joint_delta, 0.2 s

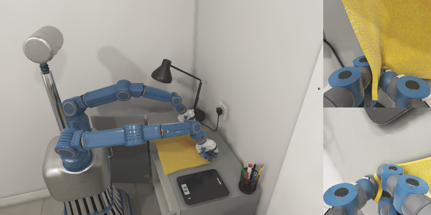R joints 20 66 35 53 -80 51 -120, 738 -285 849, 49 -20 -85, -71 48 -52, 0, tips 0 -8 116, 16 8 120, -18 7 119. L joints -27 73 -36 49 25 39 -9, 726 5 855, 46 -15 -87, -87 12 -48, 0, tips 0 8 116, 18 -7 119, -17 -9 120. Torso joints 90. Camera 273 -1136 1760, 19 82 -53, 97 -24 -4

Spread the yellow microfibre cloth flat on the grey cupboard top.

R480545499410488453457500t500511493i499492496m503493497 L536556492386498499525500t500490493i498506496m503508495
